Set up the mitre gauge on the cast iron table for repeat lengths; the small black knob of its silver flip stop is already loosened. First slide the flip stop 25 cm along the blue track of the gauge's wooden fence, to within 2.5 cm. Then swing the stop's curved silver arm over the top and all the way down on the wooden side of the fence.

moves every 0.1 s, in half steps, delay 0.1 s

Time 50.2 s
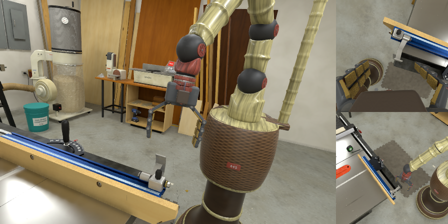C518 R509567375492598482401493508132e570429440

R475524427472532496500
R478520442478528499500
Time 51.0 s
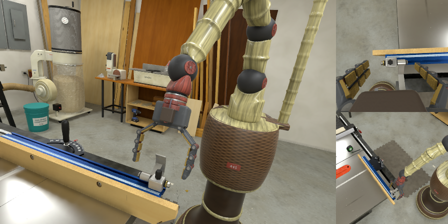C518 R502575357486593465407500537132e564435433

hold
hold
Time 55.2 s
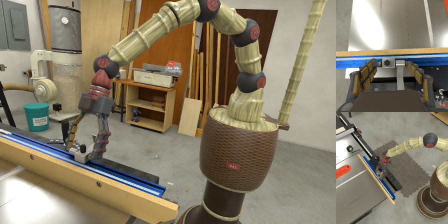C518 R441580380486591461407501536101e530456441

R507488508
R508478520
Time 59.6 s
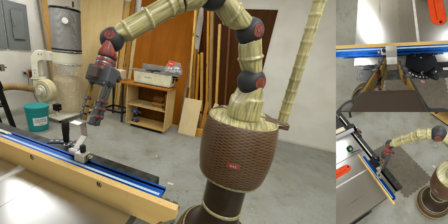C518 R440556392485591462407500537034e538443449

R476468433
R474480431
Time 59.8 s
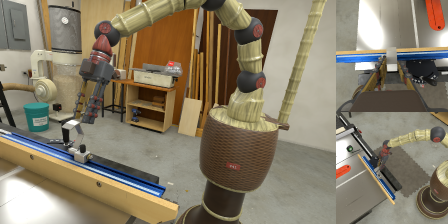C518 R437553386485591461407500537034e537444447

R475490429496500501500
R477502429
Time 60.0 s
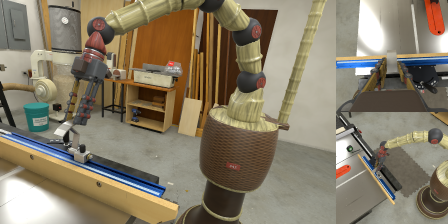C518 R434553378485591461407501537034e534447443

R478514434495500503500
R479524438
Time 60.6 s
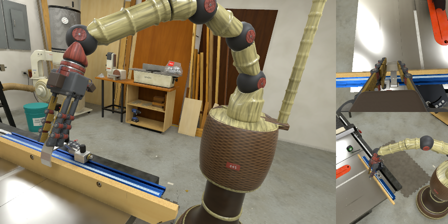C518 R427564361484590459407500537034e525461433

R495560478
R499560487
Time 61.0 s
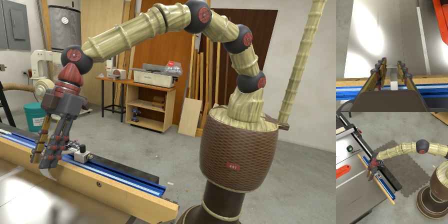C518 R426577357484589458407500537034e522469430

R505542505
R505532507
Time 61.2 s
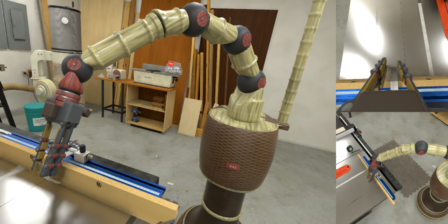C518 R426582357483589458407500537034e521471429

R507524508
R505510505
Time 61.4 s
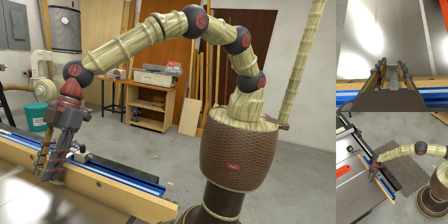C518 R426585358484589458407500537034e520472429

R503502503
hold
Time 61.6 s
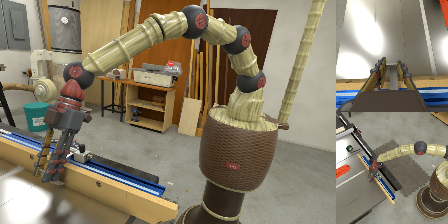C518 R426585358483589458407500537034e520472429

hold
R504500501500500500530
hold
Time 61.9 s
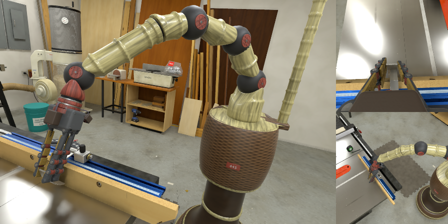C518 R426585358483589458407500537034e520472429

hold
hold
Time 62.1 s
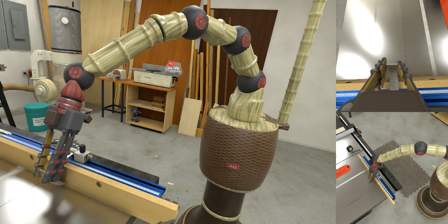C518 R426585358483589458407500537034e520472429

hold
R503498503
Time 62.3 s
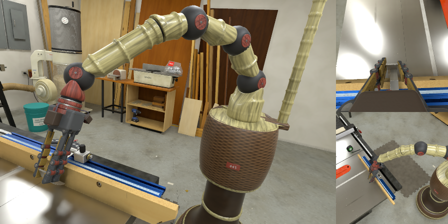C518 R426586358483589458407500537042e520473429

R503494503
hold
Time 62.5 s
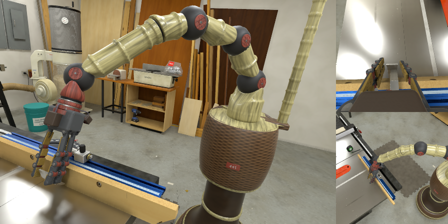C518 R426586358483589458407500537059e520472429

hold
hold
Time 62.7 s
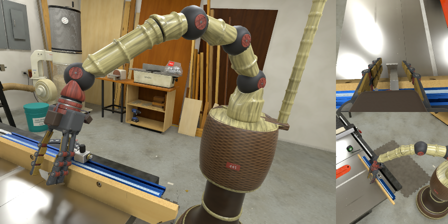C518 R426586358483589458407500537064e520472429

R503492503
R505474505
R508450512
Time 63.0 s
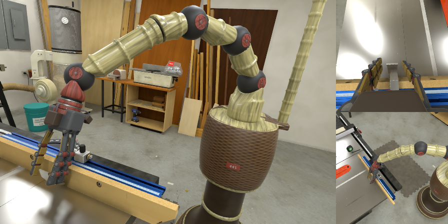C518 R426586358483589458407500537064e520472429

R511420523
R515400536
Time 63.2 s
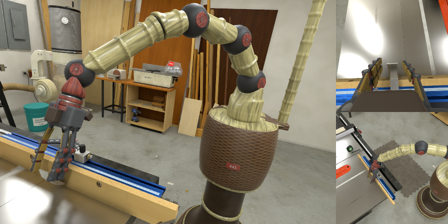C518 R427580359483589458407500537064e523466432

R519392545502500498500
R521396554
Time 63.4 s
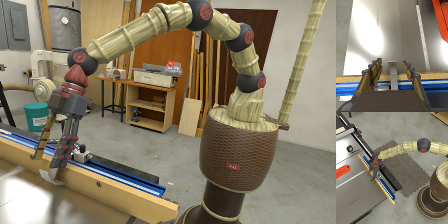C518 R428572362483589458407500537064e525463433

R520402558
R520410558502500498500
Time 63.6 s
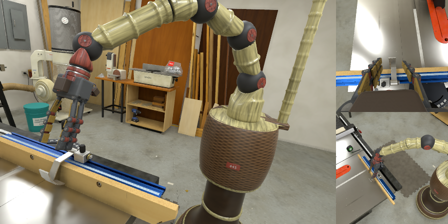C518 R430559369483589458407500537064e531452439

R520428549
R518446541
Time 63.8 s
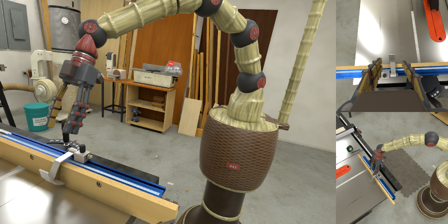C518 R432551374483590459407500537064e534447442

R511470523502500498500
R504486509
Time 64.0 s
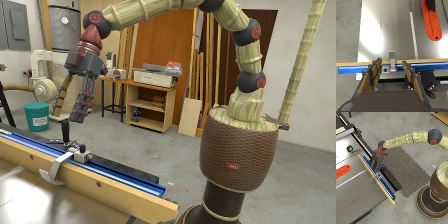C518 R434547378483590459407500537064e536445444

hold
hold
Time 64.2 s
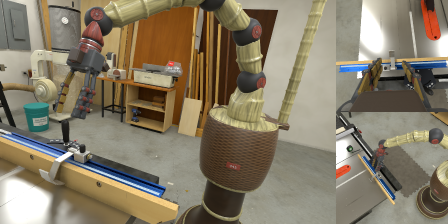C518 R434546378484590460407500537064e536445444

hold
hold
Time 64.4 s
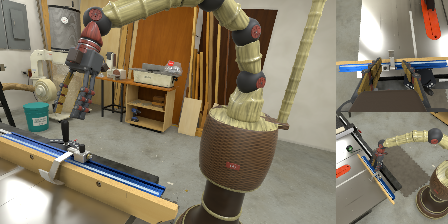C518 R434546378484590460407500537064e536445444

hold
R505494503
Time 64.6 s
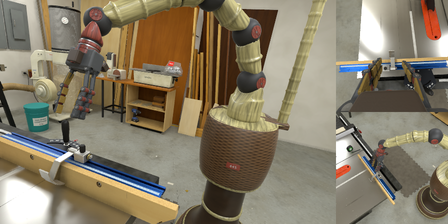C518 R434546378484590460407500537064e536445444

hold
hold
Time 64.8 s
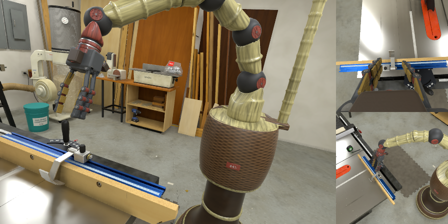C518 R434546378484590460407500537064e536445444

hold
hold
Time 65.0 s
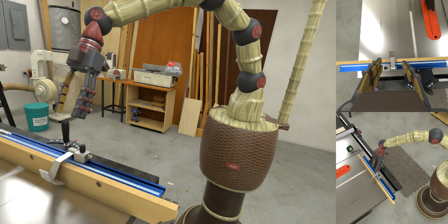C518 R434546378484590460407500537064e536445444

hold
hold
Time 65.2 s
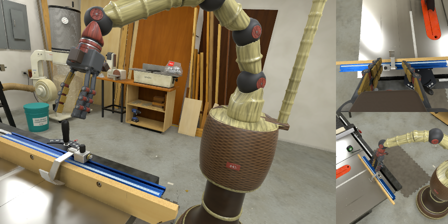C518 R434546378484590460407500537064e536445444

hold
hold
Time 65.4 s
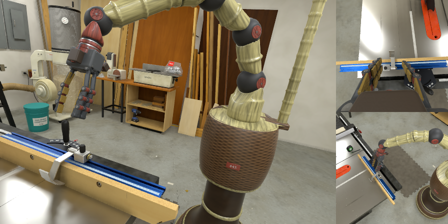C518 R434546378484590460407500537064e536445444

hold
hold
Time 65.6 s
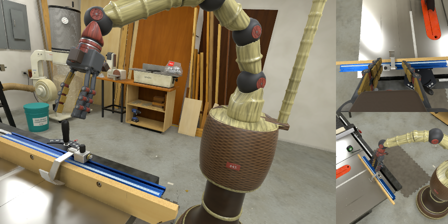C518 R434546378484590460407500537064e536445444

done
